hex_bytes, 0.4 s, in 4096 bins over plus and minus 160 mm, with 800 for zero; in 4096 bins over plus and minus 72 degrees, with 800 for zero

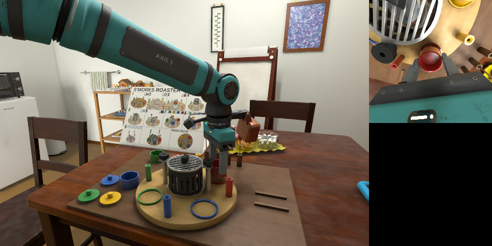R 91 284 552, 0 100 0, -29 0 96, 55. Camera 359, -1 27 96, 100 3 0

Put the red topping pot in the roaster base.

80A8038A88008008008DE
